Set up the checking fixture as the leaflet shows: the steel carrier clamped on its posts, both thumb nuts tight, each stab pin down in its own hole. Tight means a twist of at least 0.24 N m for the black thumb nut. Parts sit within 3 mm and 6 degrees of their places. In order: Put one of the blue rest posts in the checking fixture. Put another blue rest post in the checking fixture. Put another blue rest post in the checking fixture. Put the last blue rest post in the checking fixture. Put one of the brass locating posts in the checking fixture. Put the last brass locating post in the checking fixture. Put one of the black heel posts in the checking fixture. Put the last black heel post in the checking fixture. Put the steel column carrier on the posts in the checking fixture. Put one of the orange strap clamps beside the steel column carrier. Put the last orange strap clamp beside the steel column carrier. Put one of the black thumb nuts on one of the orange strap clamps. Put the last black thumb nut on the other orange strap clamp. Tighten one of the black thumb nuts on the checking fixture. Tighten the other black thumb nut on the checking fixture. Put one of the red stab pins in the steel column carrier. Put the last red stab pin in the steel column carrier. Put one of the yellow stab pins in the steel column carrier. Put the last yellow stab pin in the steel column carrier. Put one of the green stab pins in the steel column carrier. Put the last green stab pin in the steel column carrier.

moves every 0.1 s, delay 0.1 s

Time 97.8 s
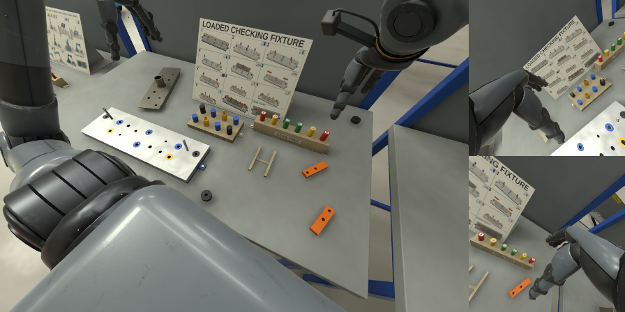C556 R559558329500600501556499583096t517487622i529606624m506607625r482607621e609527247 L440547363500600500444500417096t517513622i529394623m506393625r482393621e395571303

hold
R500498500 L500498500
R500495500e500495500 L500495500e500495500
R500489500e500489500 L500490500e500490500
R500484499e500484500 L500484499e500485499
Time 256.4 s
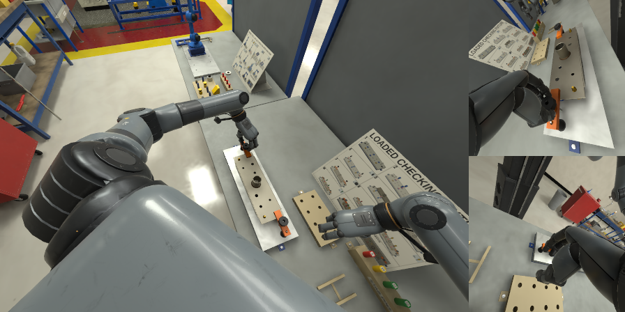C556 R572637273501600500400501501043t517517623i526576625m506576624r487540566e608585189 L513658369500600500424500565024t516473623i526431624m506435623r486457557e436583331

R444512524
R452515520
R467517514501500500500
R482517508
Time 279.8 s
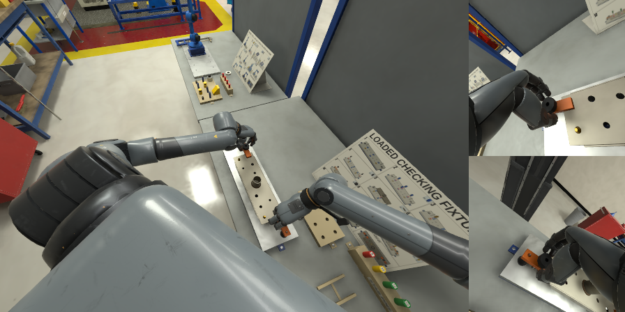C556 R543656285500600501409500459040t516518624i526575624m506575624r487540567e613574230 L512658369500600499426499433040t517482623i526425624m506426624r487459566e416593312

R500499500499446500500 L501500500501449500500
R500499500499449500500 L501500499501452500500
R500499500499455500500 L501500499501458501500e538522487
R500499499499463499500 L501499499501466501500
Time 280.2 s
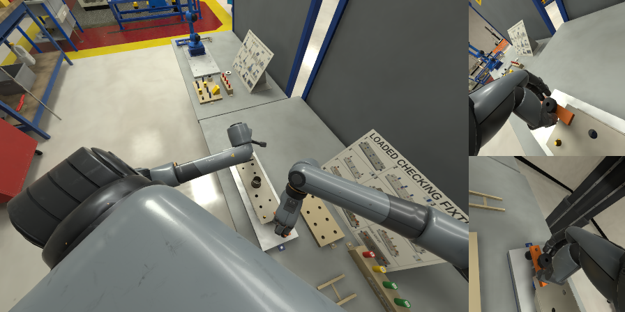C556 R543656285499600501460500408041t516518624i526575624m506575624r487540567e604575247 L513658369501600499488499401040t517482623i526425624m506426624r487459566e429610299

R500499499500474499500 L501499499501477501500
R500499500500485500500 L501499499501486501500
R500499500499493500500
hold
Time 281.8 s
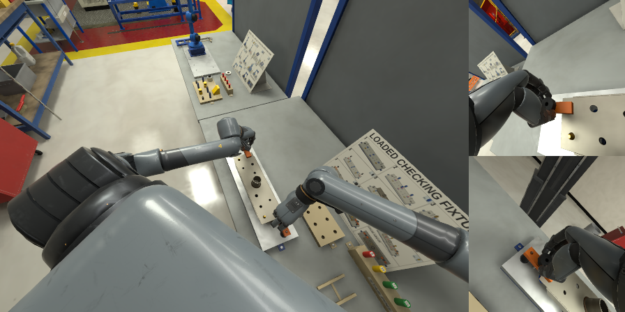C556 R543656285501600500412501453024t516527623i525567624m506568624r487540561e610575236 L513658368499600500430499429024t517473623i525432624m506434623r487459561e419600306

R499500500500547501500t504528490i499488497m500487495 L500499501499546499500
R499500501500545501500t504527490r500501498 L500499501499543500500
R499500501500544500500t504526491m500488496 L500499501499542500500r500499498e515476527
R499500501500544500500i499488497r500501499 L500499501499543500500
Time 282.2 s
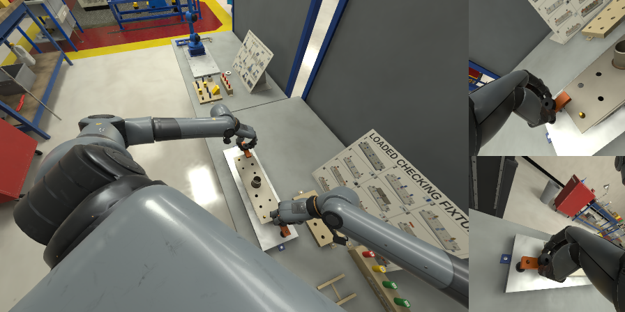C556 R543656285500600499402500520024t517527623i525568624m506568624r487541558e615574219 L512658369499600500401499487024t517473623i525432624m506434623r487459559e417581322

R499500501500547500500t503525492i499489497m500489496r500501499 L500499501499546499500t504472490
R499499501501549499500t502524492r500501499e473542443 L501499501499548500500m500511496r500499499
R499499501501551499500r500501499 L501498501499550500500
R499499501500552499500i499490497m500490496 L501498500499551500500
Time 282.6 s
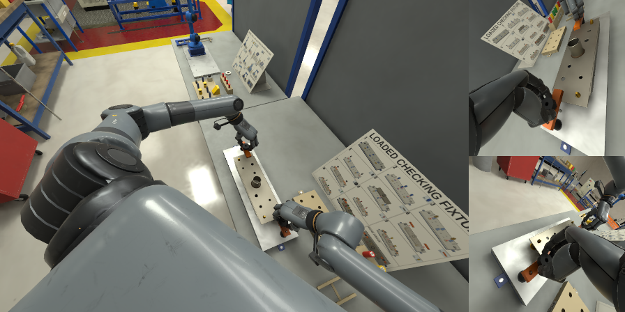C556 R543656285500600499438500578024t517527624i525567624m506568624r487542557e610585198 L512658369500600501414499552024t517473623i525432624m506434624r487458557e428579330

R499499502500553499500 L501498500499551500500
R500499502500553499500 L501498500500551501500t503473491i499515496
R500499501500553499500 L500498500500551501500
R500499501500553498500e429533496 L500498500500551501500
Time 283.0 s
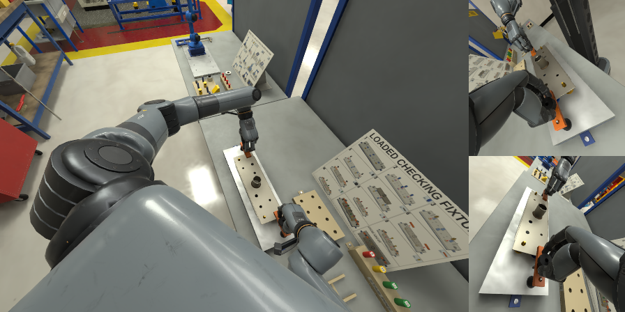C556 R543656285498600500510501599024t516527624i525567624m506568624r486542556e585605181 L513658369501600500472500596024t517473623i525432624m506434624r486457557e448580335

R501499501500553498500 L500498500500551501500t502474491i499514496
R501499501499551498500e435522517 L500498500500548501500
R501498501499546499500 L500498500500543501500t503475491m500510496
R501498501499537499500 L500498500500535501500e511494502
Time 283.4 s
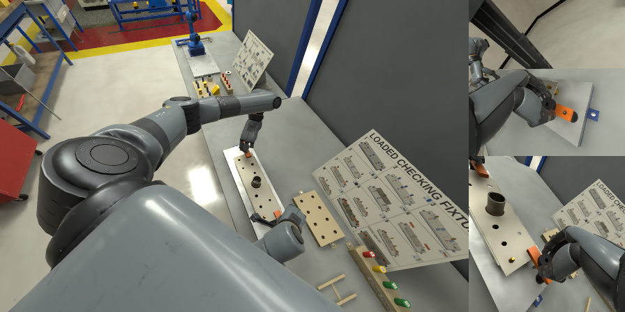C556 R543656285499600500576501565024t516527624i525567624m506568624r486542556e556617182 L513658369501600500543500590024t516473623i525432625m506434624r486457557e464579336

R501498500499526499500 L500498499501524501500t503475492i499513496
R501498500499516499500 L500498500501514501500
Rt504525491 L500498500500506501500
L500498500500502500500
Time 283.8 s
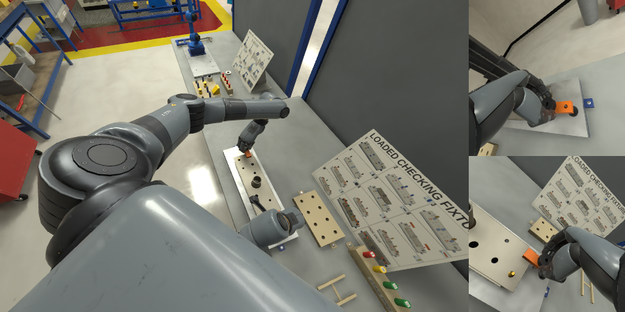C556 R543656285500600500593500536024t516527624i525567624m506568624r486542556e542619188 L513658368500600500569500572024t517473623i525432624m506434624r486457557e467577337

hold
Rt504527491i499490497m500489496
R500500500500500500500
hold
hold
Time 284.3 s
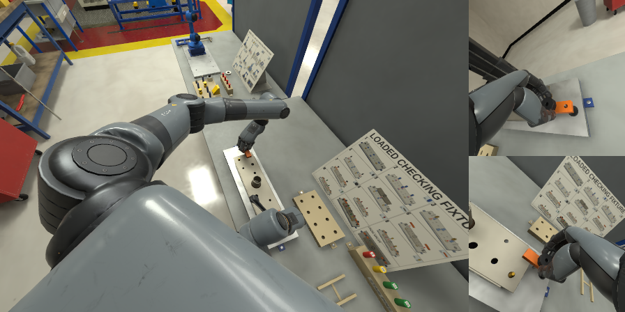C556 R543656285500600501593500536024t516527623i525567624m506568624r486542556e542619188 L513658369500600500570500572024t516473623i525432624m506434624r486457557e467577337

hold
R500499500499498500500t503520494i499492498m500492497 L500498500500497500500t503481494i499510497m500508497
R501498500499495500500t501507498i500497499m500497499 L500498500500494500500t501494498i500503499m500503499
R501499500499490500500t500499500i500501500m500501500 L500498500500490500500t500501500i500499500m500499500
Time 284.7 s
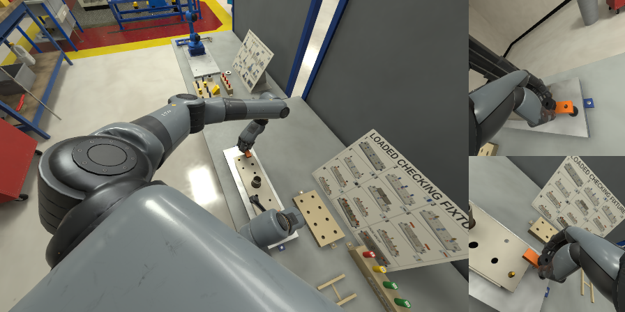C556 R543656285500600501593500538025t517526624i525567624m506568624r486542556e542619188 L513658369500600500568500574025t516474623i525432624m506433624r486457557e467577337

R500499500499484500500i500501500 L500499500500486500500t500501500i500499500m500499500
R500499500499475500500t499499500i500502500m500503500 L500499499500477500500t500501500i500498500m500499500
R501500499500467500500t499499500i500503500m500503500 L500500499500468500500t501502500i500498500m500499500
R501501499500458500500t499494499i501506500m500506500r500499502e554487483 L500501500500460500500t501506500i501495500m500495500r500501502
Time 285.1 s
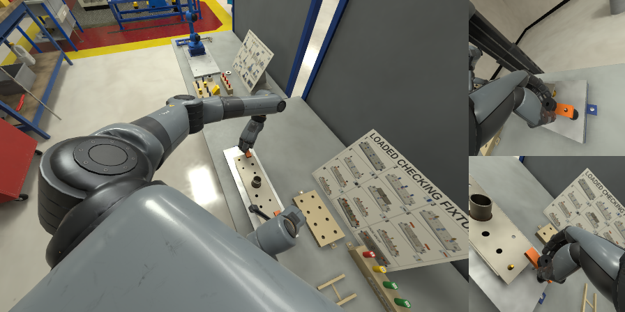C556 R543656285500600501578500562030t517523624i526569624m506570624r486542556e549618185 L513657369500600500545500589030t516477623i526430625m506431624r486457557e466578337

R500502499499451501500t500494499r500499505 L500501499500454500500t501507500m500494500r500501505
R500501499499447501500t500496499r500499505 L500500499500451500500t500504500m500495500r500501505e463503499
R500500499500447500500t500499500r500499506 L500500499500450499500m500498500r500501506
R500500499500447500500r500499505e572462515 L499500500500450499500r500501505
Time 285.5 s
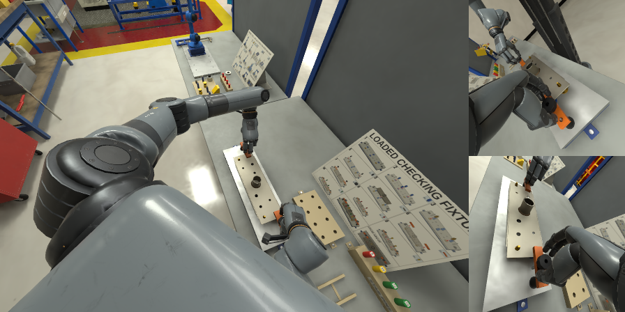C556 R543656285500600500518500598041t516517623i526574624m506575624r487541561e573611179 L513658369499600500479499598041t517482623i526425625m506425624r487459562e455579336

R500501499499447501500r500499504 L499500500500450499500r500501504
R501501499499447501500t500501500 L500500500500450499500
R502501500500447501500i500501500r500500501 L500501499500450499500
R502500500499449501500 L500501499501451499500e456493483
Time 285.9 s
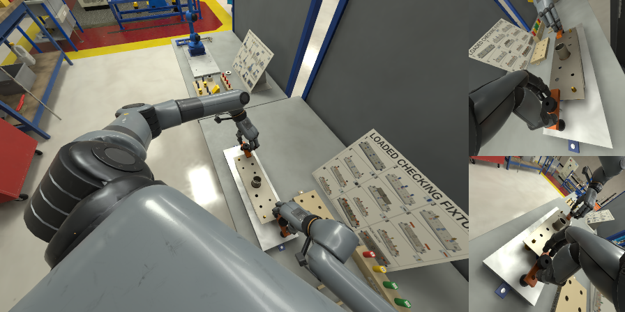C556 R542656285501600501444500583041t516518623i526574624m506575624r487540566e602594189 L513657369499600500418499558041t517482623i526425625m506425624r487460566e435581332

R503500500499450501500 L500501499501452499500
R502500500499452501500e517464556 L500501498501455499500e470500481
R502500500499455500500 L500500498501457498500e477514476
R500499499499455501500 L501499498501457498500
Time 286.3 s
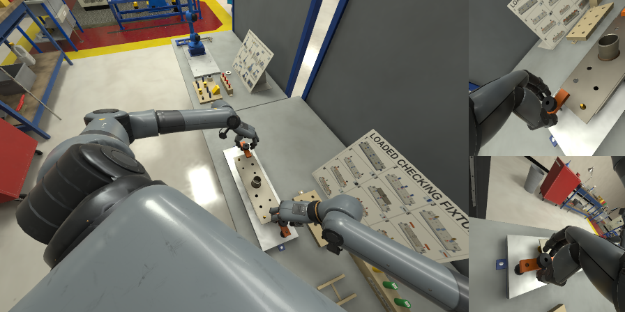C556 R543656285500600501403500526041t516518623i526575624m506575624r487540566e615575212 L512658369498600499400498492041t517482623i526425625m506425624r487460566e420579325

R500499499499453501500 L502500497501456499500e493536467
R500499500499451500500 L502500498501454499500
R500499500499448500500 L501500499501452499500
R500499500499447500500 L500500500502450500500
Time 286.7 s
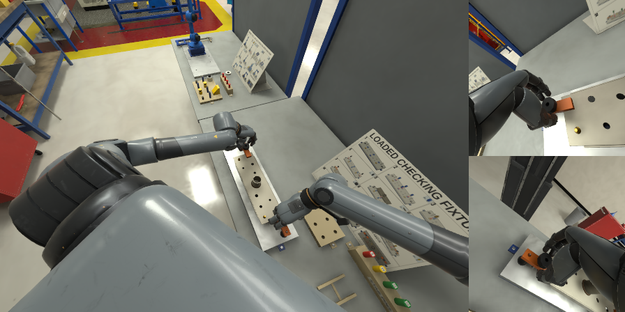C556 R543656285500600501409501459041t516518623i526575624m506575624r487540566e613573231 L513657369500600498426499433041t517482623i526425625m506425624r487460566e416593312

R500499500499447500500 L501500499502450500500
R500499499499449500500e476497541 L501500498501452500500
R500499499499455500500 L501500499501458501500
R500499500499463499500 L501500499501466501500
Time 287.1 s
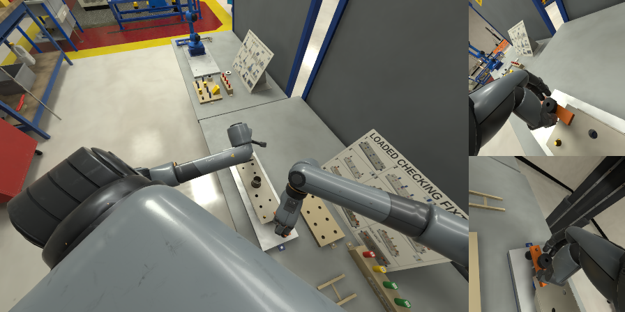C556 R543656285499600501461501408041t516518623i526575624m506575624r487540566e604573248 L513657369501600499488499401041t517482623i526425625m506425624r487460566e429609299

R500499500499475499500 L501500498501476501500
R500499500499485500500 L501499499500486501500
R500500499500493500500
L501500499
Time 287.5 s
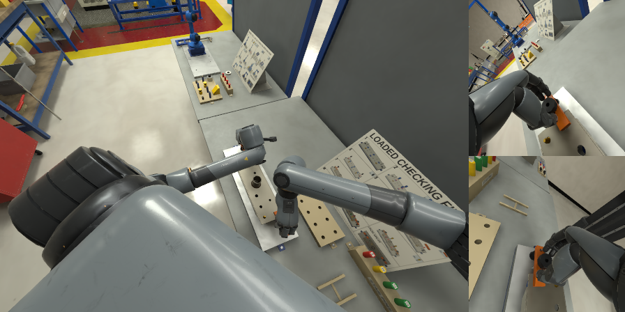C556 R543656285499600500492500400041t516518623i526575624m506575624r487540566e599572255 L513657369500600500519499402041t517482623i526425625m506425624r487460566e440614296

hold
hold
R500500500500502500500t500504500i500497500m500496500 L500500500500501500500t500496500i500504500m500504500
R500500500500504500500t500510500i499491500m500491500 L500500500500503500500t500490500i499510500m500509500
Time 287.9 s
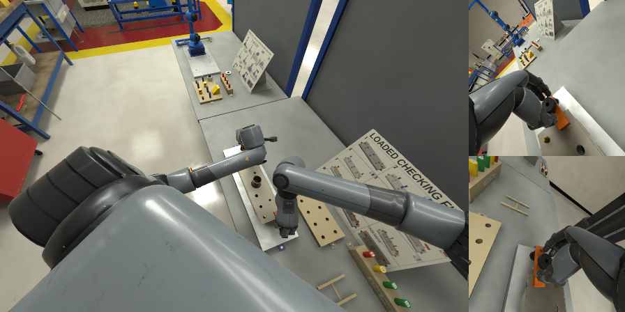C556 R543656285500600500493500400041t516518623i526575624m506575624r487540566e599572255 L513658369500600500519500402041t517482623i526425625m506425624r487460566e441614296

R500500500500508500500t500511500i499489500m500489500 L500500500500508500500t500497500i500501500m500501500
R500499500500514500500t501503500i500499500m500499500 L500500500500514500500t501487498i500505499m500505499r500500498e483494504
R500500499499524500500t502512497i500497499m500497498r500500498 L499500500500523500500t502477493i499509497m500508496r500500497
R500500500499533500500t503524492i499492497m500491495r500500497e515501480 L499500500500532500500t503469489i499514496m500513495r500500497
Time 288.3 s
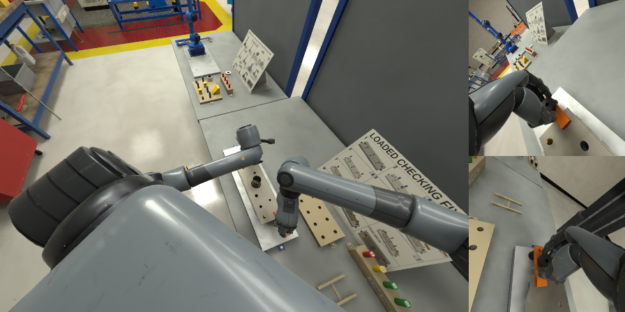C556 R543656285500600501476500403028t516524624i526569625m506569625r487540566e600572254 L513658369500600500503500400027t517475623i525431624m506431624r487460565e437613297

R500500499500543500500t504530489i499488496m500488495r500500497 L499499501500541500500t503472490r500500497
R499500499500549500500t503527490m500488495r500500497 L499499502500547500500t503471489i499515496m500512496r500500497e462469521
R499499499500552500500t504529490i499486497m500485495r500500497 L500499502500550500500r500500497
R499499500500552500500r500500497e520497457 L500499502500550499500r500500497
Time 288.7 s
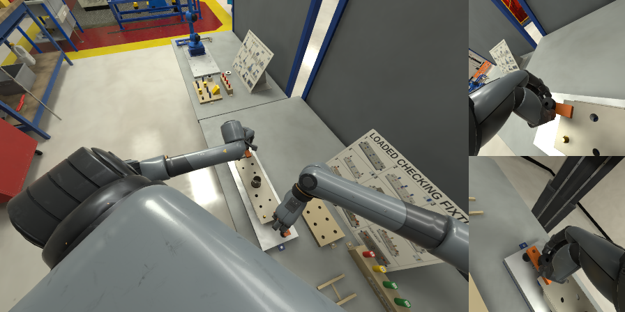C556 R543656285500600500422500437024t516527623i525567624m506568623r487540562e608574242 L513658368499600500444499417024t517473623i525432624m506433623r487460561e423604303

R499500500500550500500i499486496r500500497 L500499501499548499500m500511496
R499500501500547501500i499487496 L500499501499546500500r500499498
R500500501501545501500t503528490m500486495r500501498 L500499502499544500500
R500500501501544500500 L500499502499542500500
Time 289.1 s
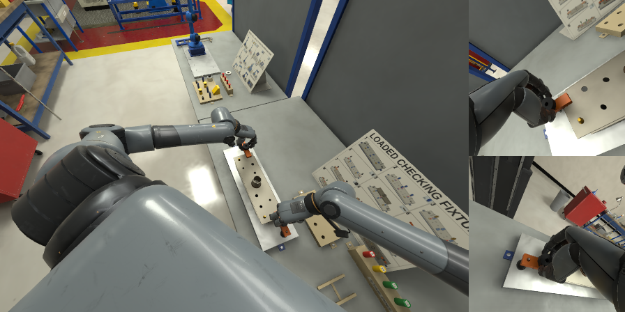C556 R543656285500600499400500504024t517527623i525567624m506567624r487540559e615573224 L513658368499600500404499472024t517473623i525432624m506433623r487459558e416585318

R500500501500544500500 L500499502499542500500r500499499
R499500502500545500500t503527490i499488496m500487495r500501499 L501499501499544500500
R499500502500547500500t503526491 L501498501499547499500
R500499502500550499500i499489497r500501499 L501498501499549500500r500499499
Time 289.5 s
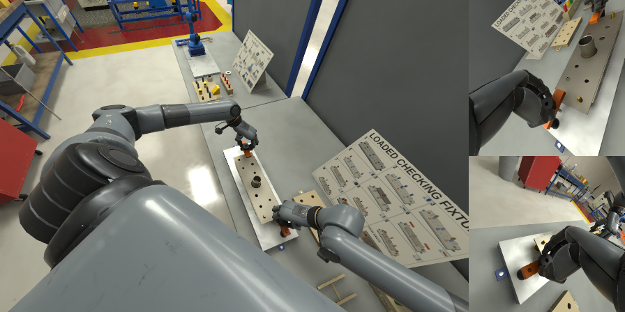C556 R543656285500600499424500565024t516527623i525566624m506567624r487542557e614579205 L512658369499600500406499534024t517473623i525432624m506433623r487458557e424579328

R500499502500552499500t503527491r500501499 L501498501499550500500
R500499502501553499500 L501498500500551500500
R500499502501553498500 L501498500500551500500
R501499502500553498500 L501498500500551501500
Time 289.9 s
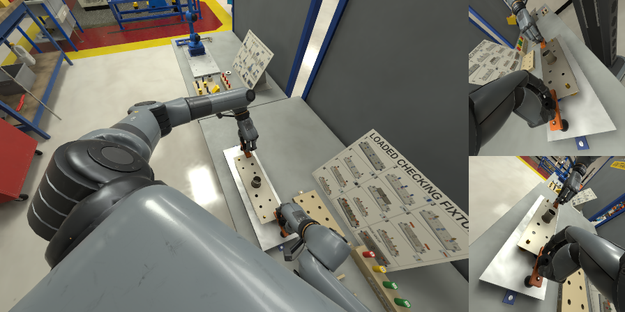C556 R542656285499600500490500599024t516526623i525566624m506567624r486543556e595599185 L512658369501600500453500588024t517473623i525432624m506433623r486457556e442581334

R501499501500553499500 L501498500500551501500
R501499501500553499500e432530506 L501498500500551501500
R501499501499551498500 L501498499500549502500
R501499500499545498500 L501498499501544502500
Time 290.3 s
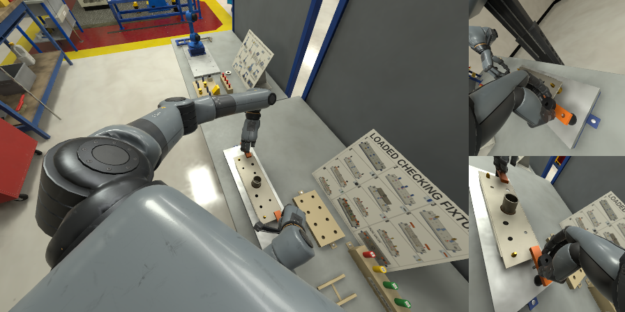C556 R543656285499600501562500578024t516526623i525566624m506567624r486543556e565614181 L513658369501600499525500597024t517473623i525432624m506433623r486457556e461579336

R501499500499538499500t504526491i499490497m500489496 L500498499501536501500e511494502
R501498500499527499500 L500497499500526501500
R501498499500516499500 L500497499500516501500
R501498499500507500500
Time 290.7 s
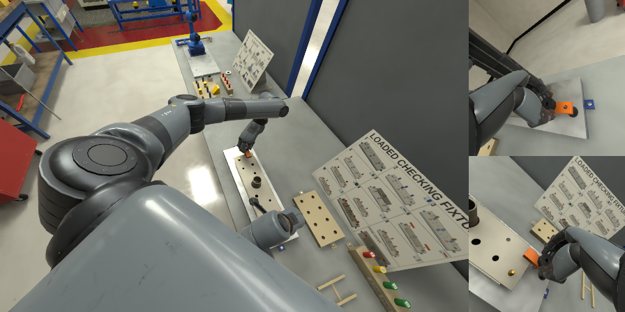C556 R543656285500600500592500539024t516526623i525566624m506567624r486543556e545619188 L513658368500600499567500575024t517473623i525432624m506433623r486457556e467578336

L500497499501502500500
hold
hold
R500500499500500500500 L500498499500500500500t503472490
hold
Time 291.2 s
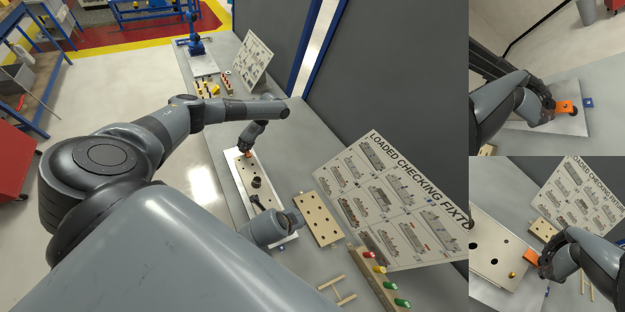C556 R543656285499600500593500536024t516526623i525566624m506567624r486543556e543619189 L513658368500600500569500572024t517473623i525432624m506433623r486457556e467578336

hold
hold
R500499499499497500500t502521494i499492498m500491497 L500498499500498500500t503477493i499512497m500509497
R501499499499493500500t501508498i500497499m500496499 L500498499500495500500t501491498i500505499m500504499
R501499500500489500500t500499500i500501500m500501500 L500498499500490500500t500501500i500499500m500499500
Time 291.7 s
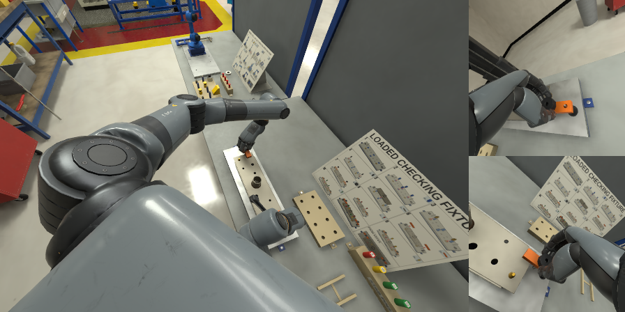C556 R543657285500600500593500536024t516526623i525566624m506567624r486543556e543619189 L513658368500600500569500573024t516473623i525432624m506433623r486457556e467578336

R500499500500484500500i500501500 L500499499500485500500
R500500499500475500500t499499500i500502500m500502500 L500499500500477500500t501501500i500498500m500498500
R500501499499466500500t499499500i500502500m500503500 L500500500500469500500t501501500i500497500m500498500
R500500499499457500500t499496499i500505500m500505500r500500501e555486484 L499500500500460500500t501505500i500495500m500495500r500500501
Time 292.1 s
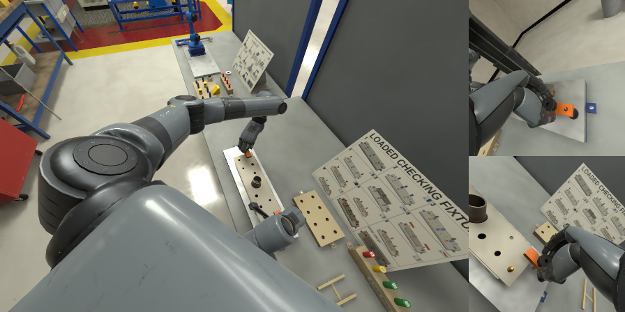C556 R543656285500600501582500557029t517523624i525568624m506568624r486543556e551618185 L513658369500600500550500586029t516476623i526430624m506431624r486457556e467578336

R499500500500450501500t500494499i501506500m500505500r500499505 L499500500500453500500t501507500m500495500r500501505
R499500500500447501500t500496500m500504500 L500500500500450499500t500505500
R499500499500446501500r500499505e570467503 L500500499500450499500t500502500m500498501r500501505e455503496
R499500499500446501500r500499505 L499500499500450499500r500501505
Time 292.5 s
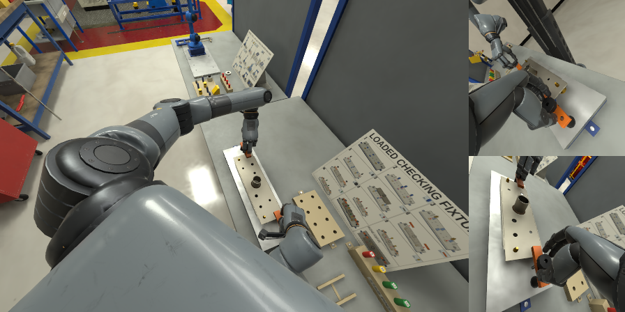C556 R543657285500600500528500596040t516518623i526574624m506574624r487542560e574611180 L513658369499600500487500599040t517482623i526426624m506426624r487458560e455580336

R500500499500447501500t501501500r500499505 L500500500500450499500t500499500r500501505
R500500499500447501500 L500500500500450499500
R501500499500447502500 L500500500501450499500
R502499500499449502500 L500501499501452499500e457493484
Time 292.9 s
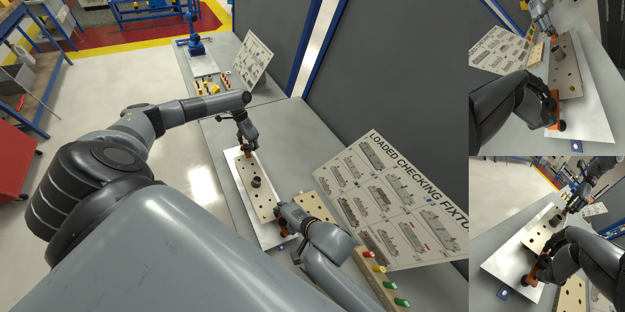C556 R542657285501600500453500588041t517518623i526575624m506575624r487541566e602593190 L513658369499600500424499565040t517482623i526425624m506425625r487459566e435581332

R502499500499452501500 L500501499500454499500
R502499500500454501500 L500501499500456499500e470501481
R501500500499455501500 L500500499501457499500e476514475
R500499499499454501500e497488546 L501499498501457499500
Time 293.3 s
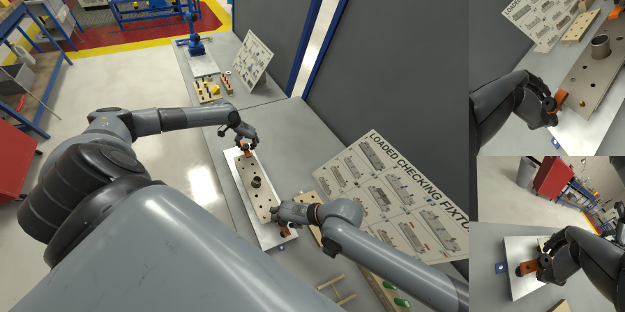C556 R543657285500600501407500536040t517518623i526575624m506575624r487541566e616574213 L512658369498600499400498502040t517481623i526425624m506425625r487459566e420580325

R499498499499453501500 L502499498502456498500e492535466
R500498499499452501500 L502500498502455499500
R500499500499449500500 L501500499501452500500
R500499500500447500500 L501500500501450500500
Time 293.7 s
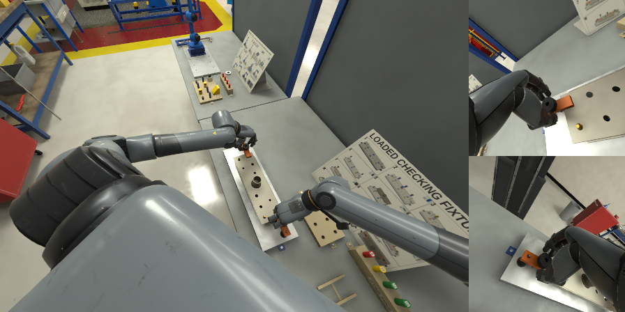C556 R543656285500600501408500461040t517518623i526575624m506575624r487541566e611572236 L513658369500600499425499434040t517481623i526425624m506425625r487459567e418598308

R500499500499447501500e477499543 L500500500502450500500
R500499499499449500500 L500500499502451500500
R500499500499455500500 L501500499501457500500
R500500499499463500500 L502499498501465501500
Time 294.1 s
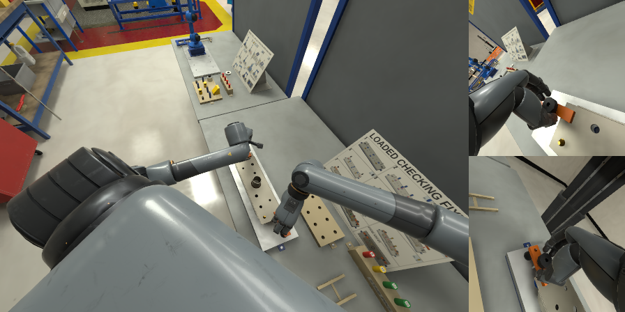C556 R543656285500600501452500412040t517518623i526575624m506575624r487541566e604572249 L512658369501600499479499402040t517481623i526425624m506425625r487459567e429610299

R500500499500474500500 L501499499501476501500
R500500500500484500500e493495511 L501499499501485501500
R500499500500492500500 L501500499500493501500
hold
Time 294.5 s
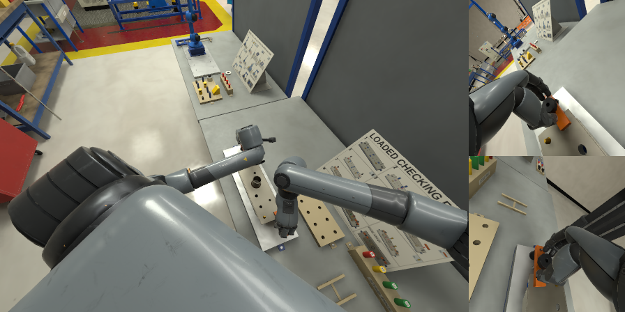C556 R543656285499600500491500400040t517518623i526575624m506575624r487541566e599571256 L512658369501600500517500402040t517481623i526425624m506425625r487459567e440615296

hold
R500500499500502499500 L500499500500502500500t500499500i500501500m500501500
R500500499500504500500t500506500i499494500m500494500 L500499500500504500500t500494500i499506500m500507500
R500500500500509500500t500512500i499489500m500489500 L500500500500508500500t500489500i499511500m500511500
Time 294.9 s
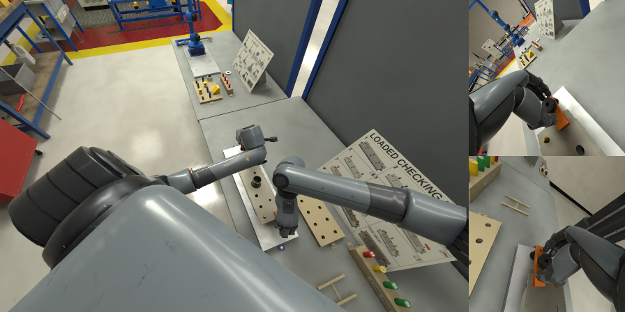C556 R543656285500600500492500400040t517518623i526575624m506575624r487541566e599570257 L513658369500600500518500402039t517481623i526426624m506425625r487459567e441615296

R500500500500515500500t500502500i500500501m500499500 L500500500500514500500t500492499i500503500m500504499r500500499
R500500500499524500500t501511498i500497499m500497499r500500498 L499500500500523500500t501483496i500505498m500505497r500500497e475489506
R500500500499533500500t502522493i499491497m500492496r500500497 L499500500500532500500t503473491i499511496m500509495
R500500500500542500500t503530489i499486496m500487495r500500497 L500500501500541500500t503472490i499513496m500511495r500500497
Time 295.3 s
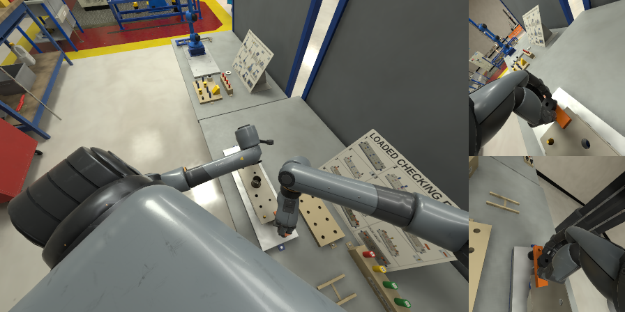C556 R543656286500600500464500407027t517526623i526569624m506569624r487541565e603572251 L513658368500600499491499400026t517474623i525432624m506433623r487459565e431611298

R499500499500549500500t503527490m500487495r500500497e523500464 L500499501500547500500t503470489i499515496m500513496r500500497
R499500499500552500500t503528490i499485496m500485495r500500497 L500499501500550500500i499515496m500512496r500500497
R499500500500552500500r500500497 L500499501500550499500i499516496r500500497
R499500500500549500500r500500497 L500499501499548499500r500500497
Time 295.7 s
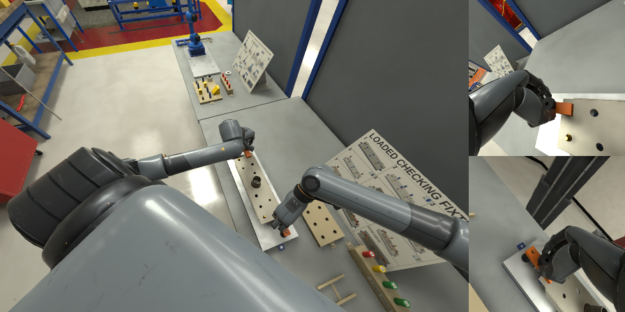C556 R543657285501600500416500445024t517528623i525567624m506568624r487541562e610572239 L513658368499600500437499422024t517473623i525432624m506434623r487459561e420601305

R499500501501546500500t504529489 L500500501499546499500t503471489
R500500501501545500500i499487496r500501497 L500500501499544500500r500499498
R500500501500544501500 L500500501499542500500t503472490i499515496m500511496
R500500501500544501500 L500499501499542500500
